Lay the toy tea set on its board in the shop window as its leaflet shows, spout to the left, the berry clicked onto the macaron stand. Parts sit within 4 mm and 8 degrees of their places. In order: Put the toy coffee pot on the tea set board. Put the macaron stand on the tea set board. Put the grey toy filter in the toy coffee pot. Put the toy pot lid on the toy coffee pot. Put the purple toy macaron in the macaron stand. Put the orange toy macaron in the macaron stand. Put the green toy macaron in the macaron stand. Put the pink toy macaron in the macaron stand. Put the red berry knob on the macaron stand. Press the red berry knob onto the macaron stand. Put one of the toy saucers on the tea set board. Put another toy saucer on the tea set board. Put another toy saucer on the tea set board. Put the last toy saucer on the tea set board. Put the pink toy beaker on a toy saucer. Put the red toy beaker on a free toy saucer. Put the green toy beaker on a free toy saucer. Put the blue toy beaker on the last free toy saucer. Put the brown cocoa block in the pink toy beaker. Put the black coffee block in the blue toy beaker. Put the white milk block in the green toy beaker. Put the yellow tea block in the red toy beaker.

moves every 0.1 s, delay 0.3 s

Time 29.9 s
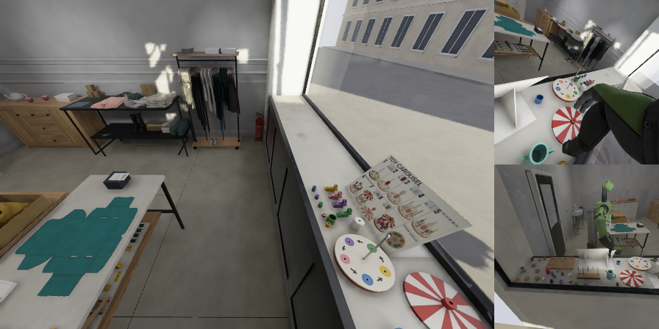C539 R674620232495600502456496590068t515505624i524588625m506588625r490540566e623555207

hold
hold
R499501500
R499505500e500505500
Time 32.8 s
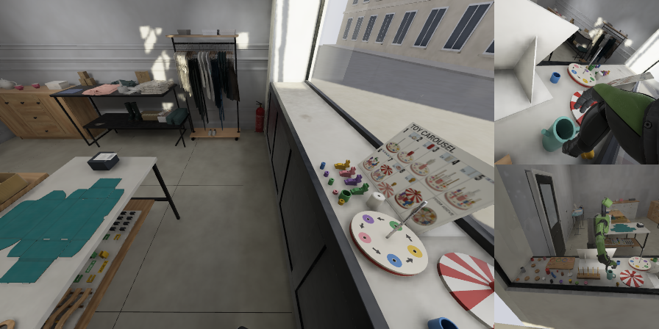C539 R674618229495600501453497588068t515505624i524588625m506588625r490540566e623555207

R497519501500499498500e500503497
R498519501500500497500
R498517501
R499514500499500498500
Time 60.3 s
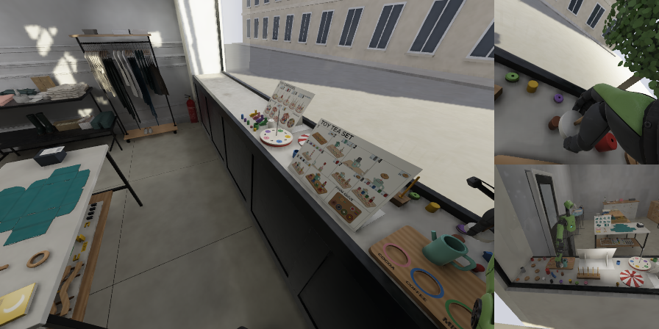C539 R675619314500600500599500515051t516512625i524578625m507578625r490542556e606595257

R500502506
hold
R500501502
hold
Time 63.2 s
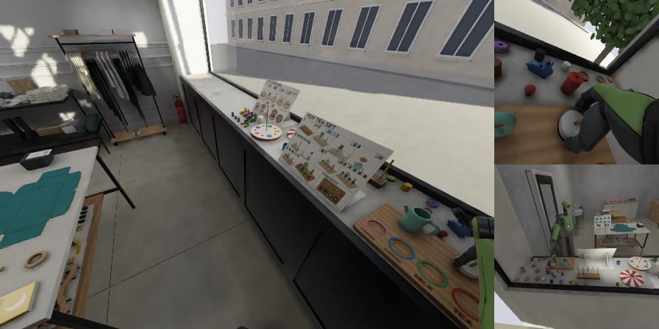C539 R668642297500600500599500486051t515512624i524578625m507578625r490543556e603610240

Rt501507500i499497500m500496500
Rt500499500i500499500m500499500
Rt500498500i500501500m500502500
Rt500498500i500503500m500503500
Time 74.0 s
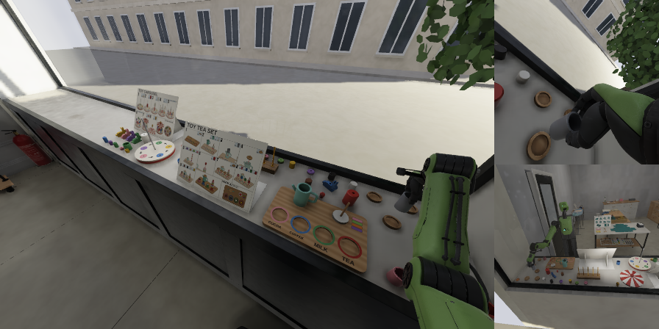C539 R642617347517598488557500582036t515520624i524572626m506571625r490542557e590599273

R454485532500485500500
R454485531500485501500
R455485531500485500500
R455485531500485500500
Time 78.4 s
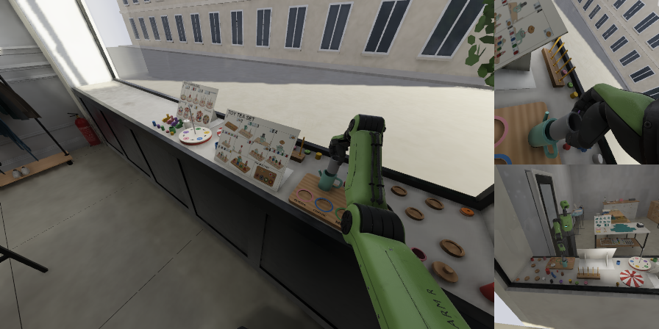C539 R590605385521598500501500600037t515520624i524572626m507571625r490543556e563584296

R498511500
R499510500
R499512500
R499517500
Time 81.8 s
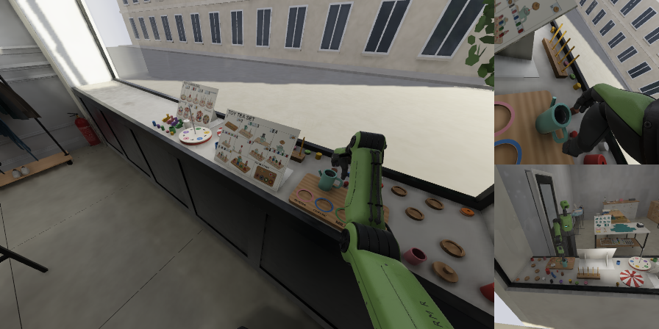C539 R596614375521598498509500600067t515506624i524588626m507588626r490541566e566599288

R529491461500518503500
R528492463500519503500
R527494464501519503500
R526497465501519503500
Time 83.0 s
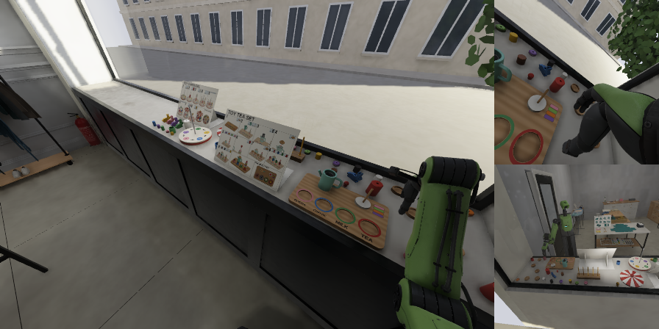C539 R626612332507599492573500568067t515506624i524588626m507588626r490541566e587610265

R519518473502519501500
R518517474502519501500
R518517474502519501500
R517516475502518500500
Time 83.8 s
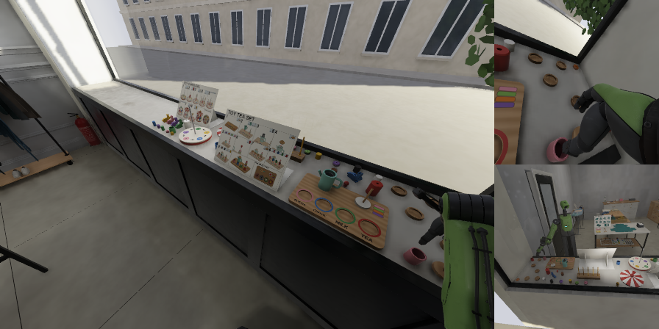C539 R642626310500600498598500521067t515506624i524588626m507588626r490541566e596615245

R514515478500514500500
R510510485500510500500
R506505491
R503501496500502500500
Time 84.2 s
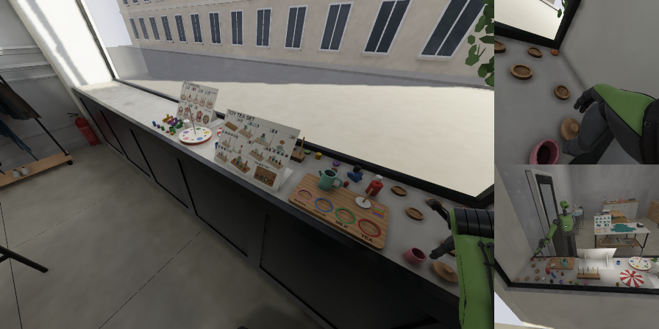C539 R649634300500600500600500494067t515506624i524588626m507588626r490541566e599615238

hold
R500500500500500500500
R499500500
hold
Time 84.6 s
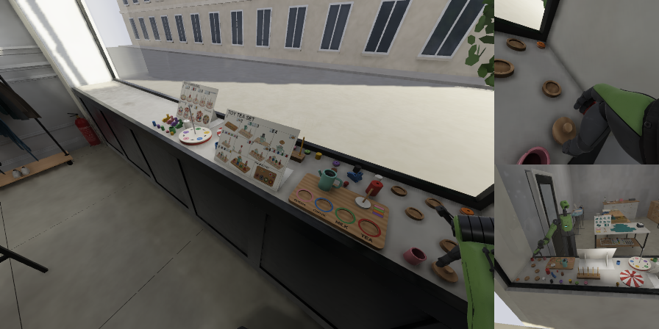C539 R652636296500600500599500485067t515506624i524588626m507588626r490541566e600615235

R500501500
R500507500
R501515500500499500500
R500520500500497500500
R500520500500497500500
R500516500500498500500
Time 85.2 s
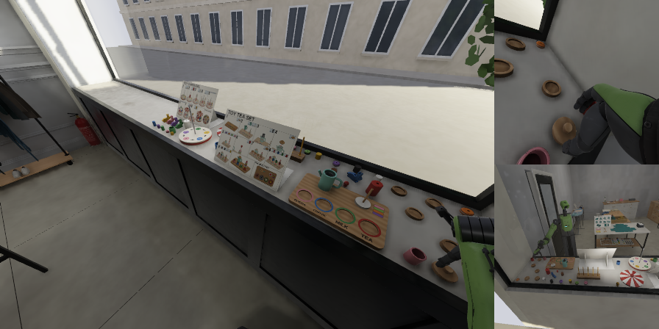C539 R652637296500600500599500485067t515506624i524588626m507588626r490541566e599615235

R500512500500498500500
R500507501
hold
hold
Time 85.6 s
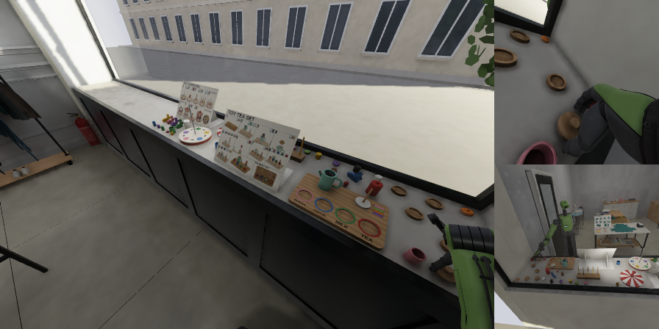C539 R652645295500600500599500488067t515506624i524588626m507588626r490541566e598617233

hold
Rt500505500i500496500m500495500
hold
Rt500505500m500495500
Rt500504500i500496500m500495500
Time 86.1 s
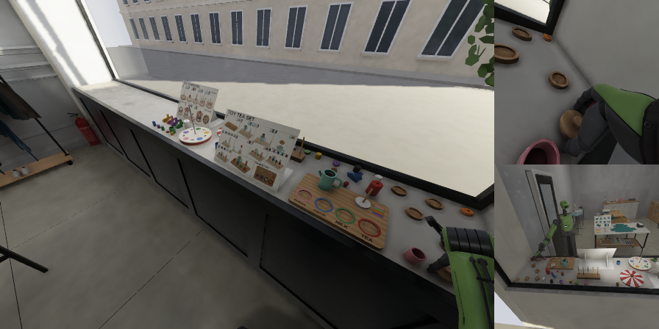C539 R652647296500600500599500489067t515506624i524587626m507588626r490541566e597618233

Rt500504500i500496500m500495500
Rt500504500i500496500m500494500
Rt500499500i500495500m500500499
Ri500499500
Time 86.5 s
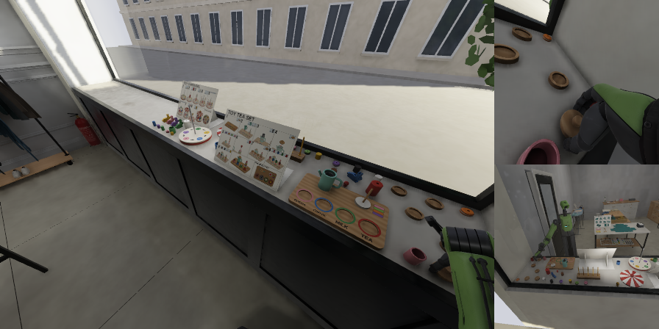C539 R652647296500600500599500489056t515511624i524582626m507581626r490541566e597618233

Rt500506500i500499500m500497499
Rt501513499i500497499m499493499r500500497
Rt501517498i499494499m499492499
Rt501515498r500500497
R499496500t500515498i499492499m500491498r500500497
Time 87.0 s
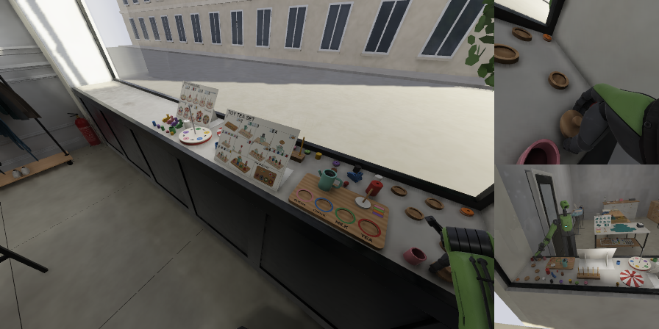C539 R652647296500600500599500489053t515512625i524580626m507579625r490541565e597618233

R499487500500502500500
R498475502r500500497
R495465507500499500500r500501497
R490463514500493500500
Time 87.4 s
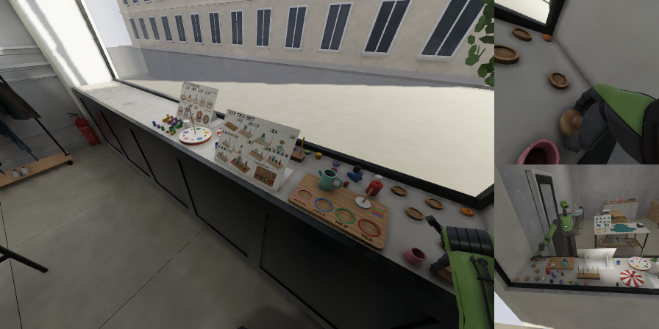C539 R652646296500600500599500489051t515513624i523580625m506579625r490541561e597618233

R484466522500487500500
R480473528500483500500r500501498
R479479530500481500500
R479482530500481500500
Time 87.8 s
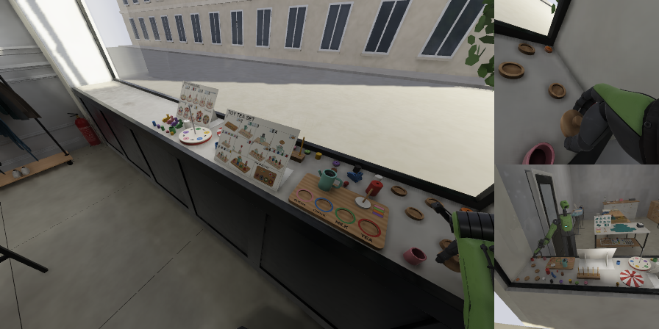C539 R649633300500600500600500494051t515513624i523579625m506579625r490542558e599615237

R478482531500482500500
R477481532501482500500
R477481533500482500500
R476480534500481500500
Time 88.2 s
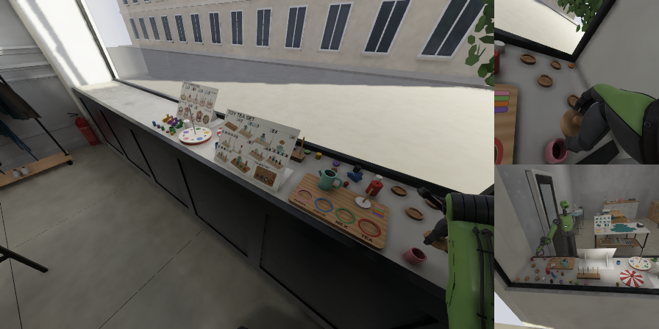C539 R641624312500600500598500520051t515513624i523579625m506579625r490542556e596614246

R475480535500482500500
R474480536500482500500
R474481537500482500500
R472485539500481500500
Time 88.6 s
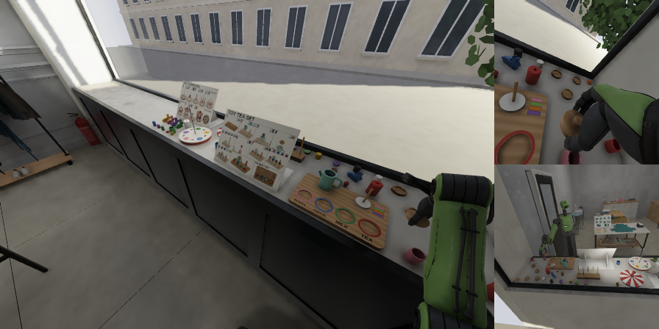C539 R631616325500600500589500545051t515513624i523579625m506579625r490542556e592613257

R471492541501481500500
R470500543501482500500
R468506544500482500500
R467508545500483500500
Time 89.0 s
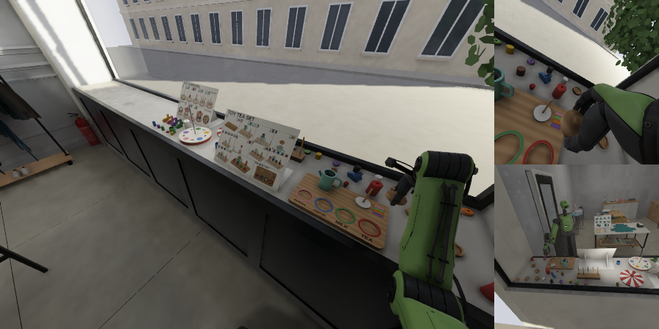C539 R621609341500600499574500567051t515513624i523579625m506579625r490542556e585608270

R467509546501484500500
R467510546501485500500
R468511545501485500500
R470509541501487500500
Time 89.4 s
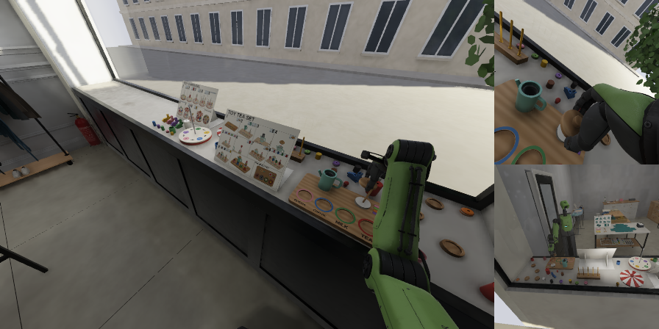C539 R608611359500600499554501584051t515513624i523579625m506579625r490542556e575604280

R474508536501490500500
R479506529501493500500
R485505520500495500500
R491503512
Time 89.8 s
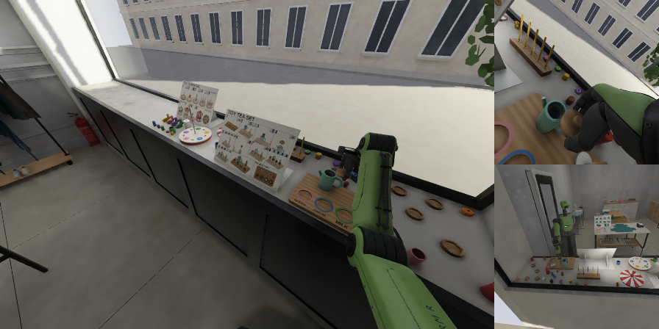C539 R595615376500600500537500593051t515513624i523579625m506579625r490542556e567597289

R496501506501499500500
hold
hold
hold
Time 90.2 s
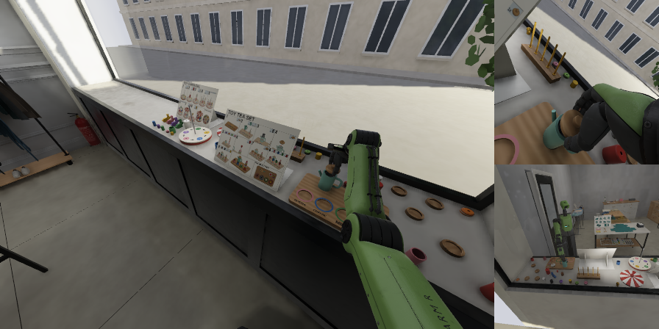C539 R590617384500600499530501595051t515513624i523579625m506579625r490542556e564590294

R500504501
R500509501
R500510500
R500509500
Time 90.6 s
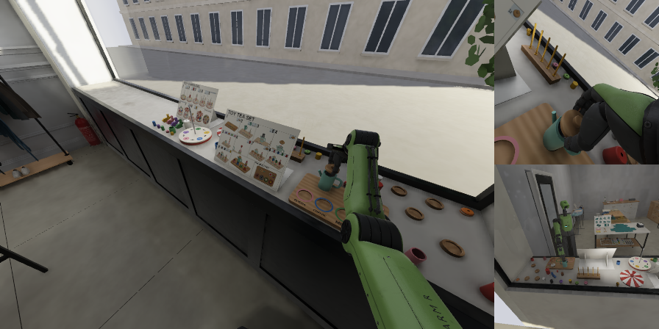C539 R590617385500600500530500595051t515513624i523579625m506579625r490542556e564590294

R500507500
R500507500
R500505500
hold
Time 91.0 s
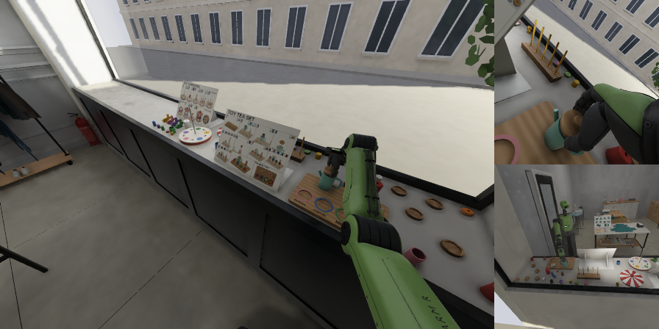C539 R590621385500600500530500595051t515513624i523579625m506579625r490542556e563591294

hold
hold
Rt500508500i500496500m500496500
Rt500499500i500499500m500499500
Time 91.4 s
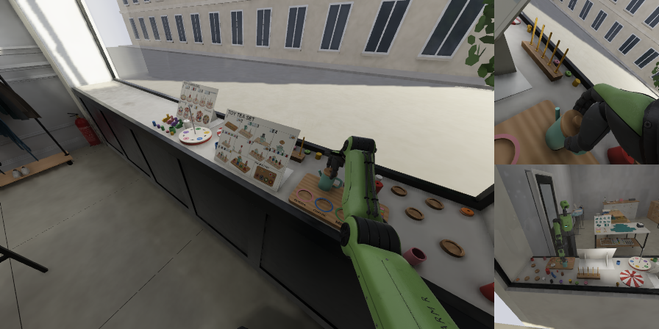C539 R590623385500600500530500595051t515513624i523579625m506579625r490542556e563591293

Rt500499500i500502500m500501500
Rt500498500i500503500m500503500
Rt500497500i500504500m500504500
Rt500495500i500505500m500506500r500499502
Rt500497500i500504500r500499505
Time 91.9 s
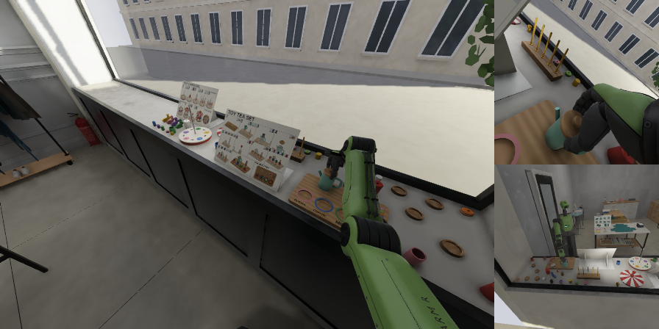C539 R590623385500600500530500595055t515511624i524580625m506580625r490542556e563591293

Ri500503500r500499505
Rr500499506
Rr500499505
hold
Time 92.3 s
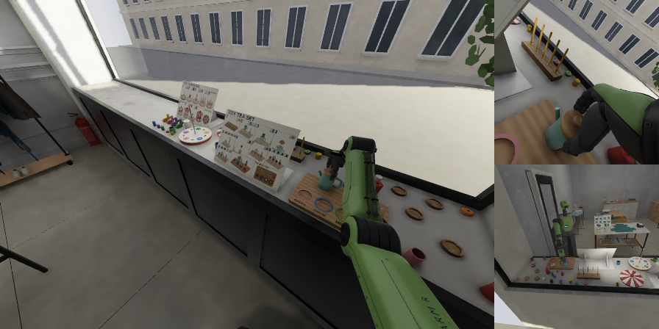C539 R590623385500600500530500595064t515507624i524586625m506586625r490541560e563591293

Rr500500502
R500494499
R501485498
R506479491499498497500
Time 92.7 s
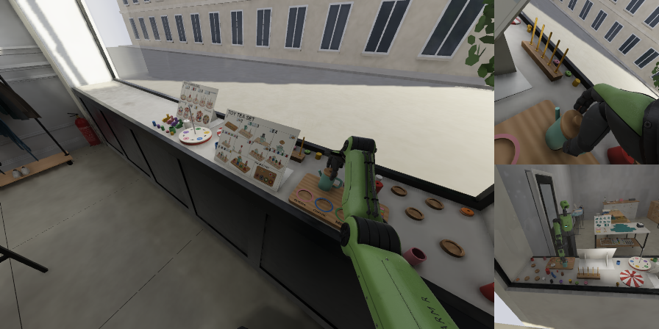C539 R590623385500600500530500595065t515507624i524586625m506586625r490540565e563592293

R514478480497494493500
R520485472497491489500
R522494469497490487500
R519504473497492489500
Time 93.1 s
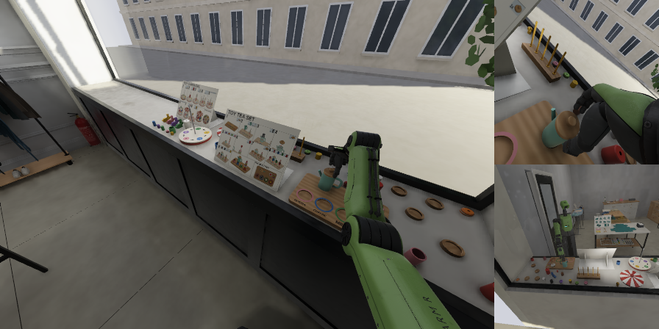C539 R592617382503600499528500596065t515507624i524587625m506586625r490540566e564591293

R514509482498496493500
R507510491
R503505496
hold
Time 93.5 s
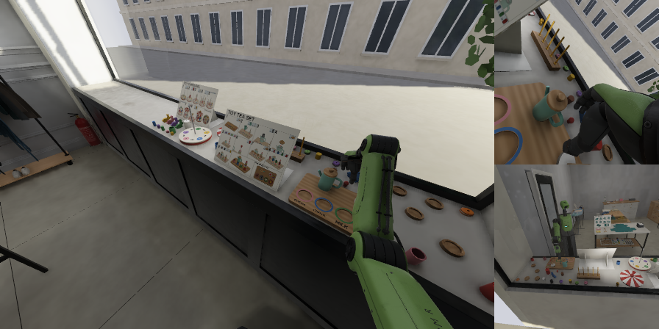C539 R600615371519598497516500599065t515507624i524587625m506586625r490540566e567599288

hold
hold
B503500500
B512500500
B526500500
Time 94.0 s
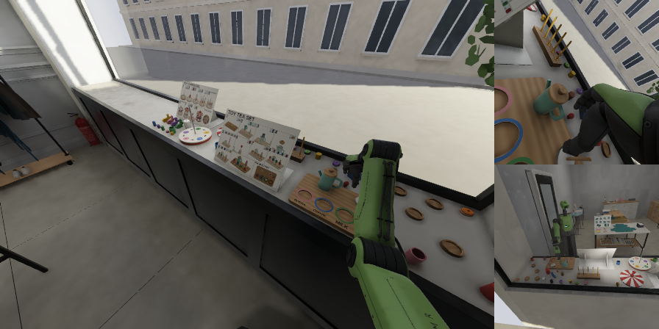C539 R601617369520598497516500599065t515507624i524587625m506586625r490540566e568602286

B540500500
B551500500
B559500500
B564500500
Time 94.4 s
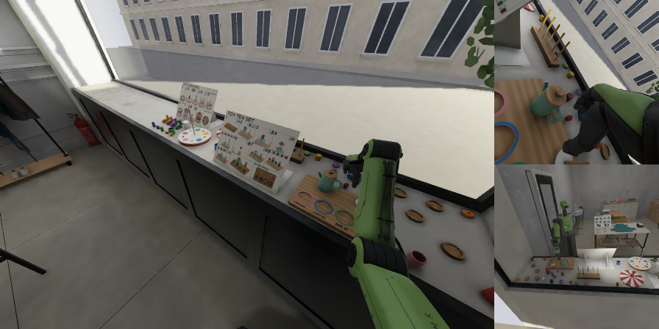C538 R602616370521598497516499599065t515507624i524587625m506586625r490540566e569602290

B566500500
B564500500
B560500500
B551500500
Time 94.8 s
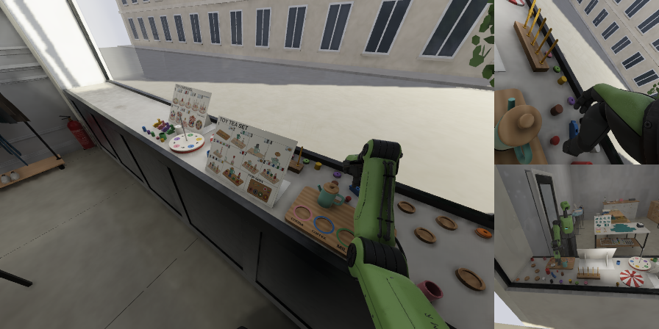C539 R601617369520598497516500599065t515507624i524587625m506586625r490540566e568602286

B541500500
B528500500
B515500500
hold
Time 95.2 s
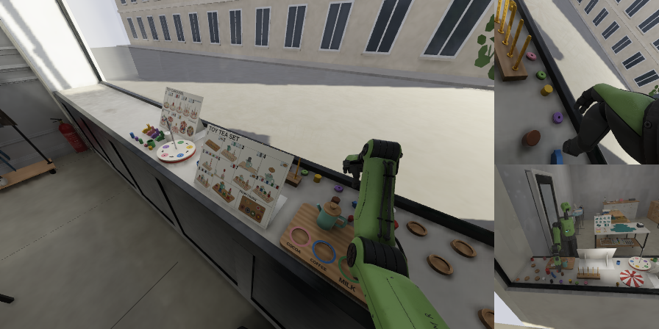C539 R601617369520598496516500599065t515507624i524587625m506586625r490540566e568602286

hold
hold
hold
hold
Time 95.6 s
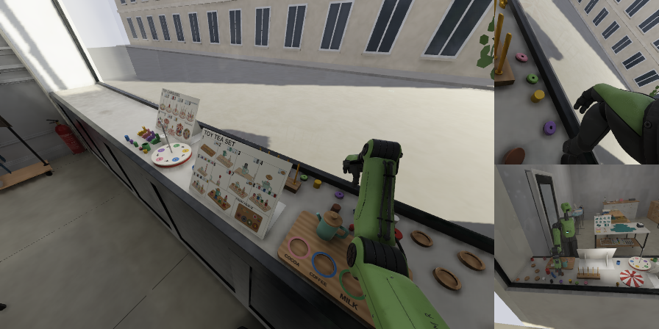C539 R601617369520598496516500599065t515507624i524587625m506586625r490540566e568602285

hold
hold
R500508501t500502500i500498500m500498500
R501519504t500505500i500495500m500495500
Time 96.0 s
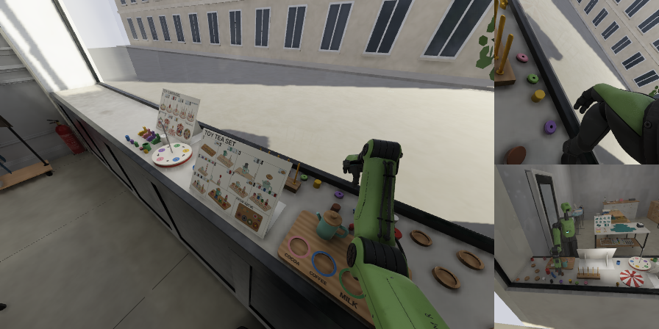C539 R601617369520598496516500599065t515507624i524587625m506586625r490540566e568602286

R502530506
R503534507t500505500i500495500m500495500
R502534507t500504500i500496500m500496500
R502530506t500501500i500499500m500499500
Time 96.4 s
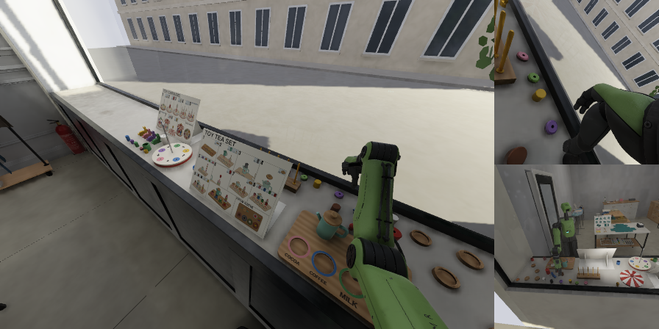C539 R602620370520598496516500599061t515508624i524585625m506584625r490540566e568603285

R501522505t500506500i500497500m500497500r500500499
R501516503t500501500i500499500m500499500r500500501
R500509502t500507499i500496499m500496499r500500499
Rt500499500i500501500m500501500r500500501
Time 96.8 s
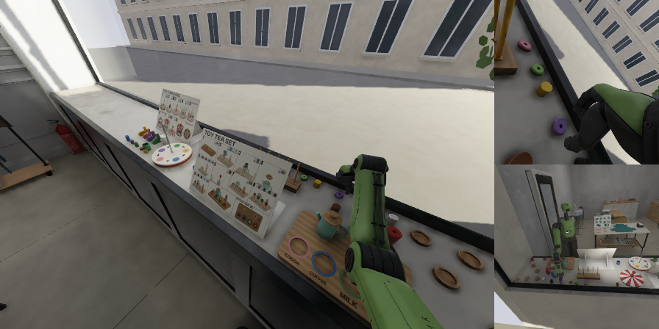C539 R603634373520598496516500599051t515513624i524580625m506579625r490540566e567605284

R500500500500499499500i500501500
R500500500
R500500500500500500500
hold
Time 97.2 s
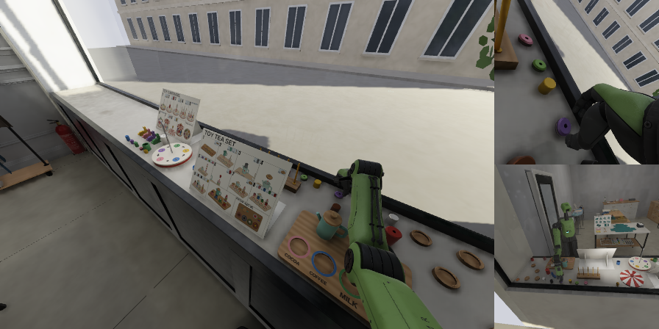C539 R603638374520598497516500599044t515518624i524577625m506577625r490540565e567605284

hold
R500510501
R500520501
R500523501
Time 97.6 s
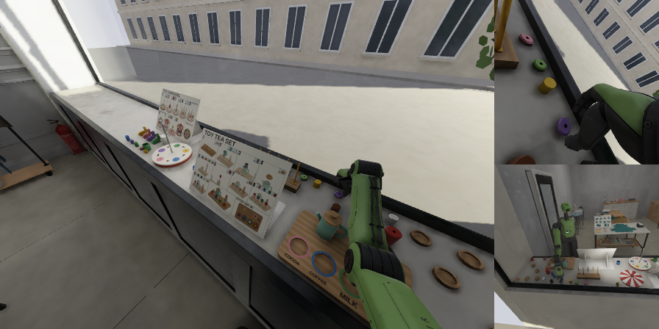C539 R603638373520598497516500599048t515515624i524579625m506579625r490540566e567605284

R500517500
R500510500
R500505500
hold
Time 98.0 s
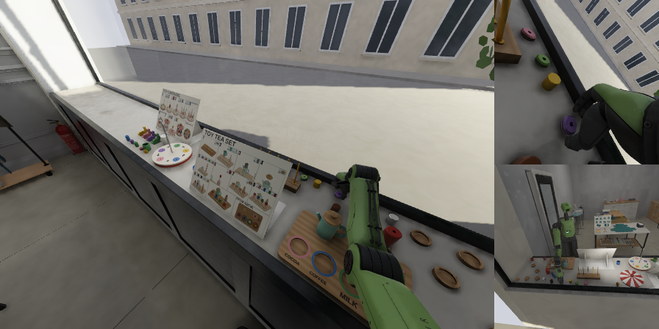C539 R603645374520598497516500599049t515515624i524579625m506579625r490540566e567606284

hold
hold
Rt500505500i500495500m500495500
hold
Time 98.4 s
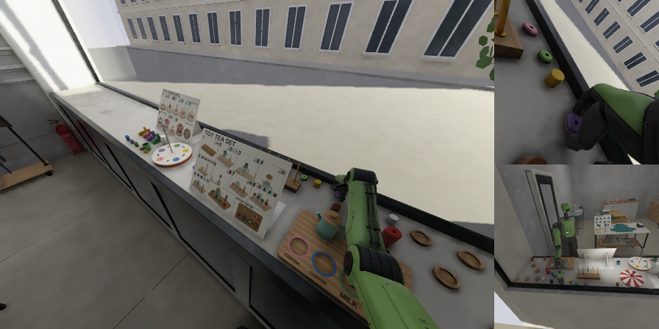C539 R603647374520598497516500599049t515515624i524579625m506579625r490540566e566606283

Rt500505500m500495500
Rt500505500i500495500m500495500
Rt500504500i500495500m500495500
Rt500504500m500495500
Rt500499500i500501500m500495500
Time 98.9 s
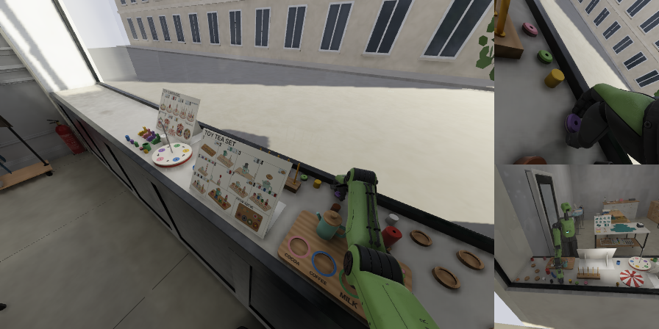C539 R603647374520598497516500599039t515520625i524574625m506574625r490540566e566606283

Rt500503500i500499500m500499500
Rt501508498i499496499m500498499r500500498
Rt501512497i499495499m500498498r500500497
R501496498t500509498i500496499
R504489495500501500500i500495499m500496498r500500497
